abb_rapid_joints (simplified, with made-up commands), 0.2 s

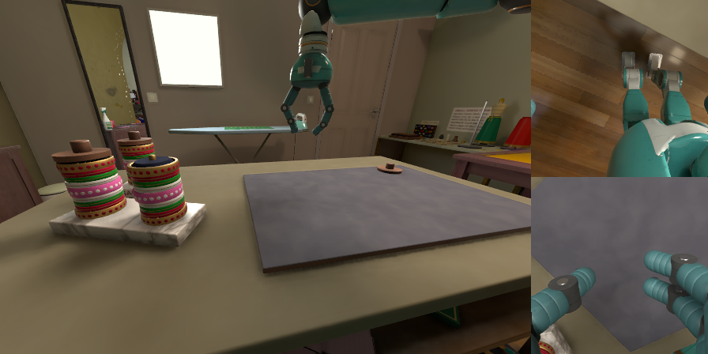R joints 88 87 -59 96 -80 93 -3, 492 -380 160, 0 2 -100, -83 -56 -2, 36, tips 0 -27 145, 12 26 147, -12 26 146. L joints 105 68 -37 124 -57 115 0, 328 179 304, 0 0 -100, 0 -100 0, 126, tips 0 75 145, 12 -74 147, -12 -74 147. Torso joints 436. Base. Head -34 20. Camera 181 -52 194, 78 -53 -34, -56 -83 0
T_ROB_R: MoveAbsJ [87.9,87.2,-59.1,96.4,-80.4,93.3,-2.6], v10, fine, tool0;
T_ROB_R: g_MoveTo 36.0;
T_ROB_R: Set_thumb [0.0,-27.0,145.0];
T_ROB_R: Set_index [11.5,26.3,146.5];
T_ROB_R: Set_middle [-11.5,25.9,146.5];
T_ROB_L: MoveAbsJ [104.8,68.4,-36.6,124.3,-57.1,115.1,0.3], v10, fine, tool0;
T_ROB_L: g_MoveTo 126.1;
T_ROB_L: Set_thumb [0.0,75.1,145.4];
T_ROB_L: Set_index [11.5,-74.0,146.6];
T_ROB_L: Set_middle [-11.5,-74.0,146.6];
Set_torso [436.3];
Set_base [0.0,0.0,0.0];
Set_head [-34.1,20.1];

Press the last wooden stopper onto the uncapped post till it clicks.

T_ROB_R: MoveAbsJ [83.2,92.7,-58.9,94.7,-79.9,90.2,-10.4], v300, fine, tool0;
T_ROB_R: g_MoveTo 35.9;
T_ROB_R: Set_thumb [0.0,-27.1,145.0];
T_ROB_R: Set_index [11.5,26.7,146.5];
T_ROB_R: Set_middle [-11.5,26.0,146.4];
Set_base [0.0,0.1,0.0];
Set_head [-33.9,20.0];
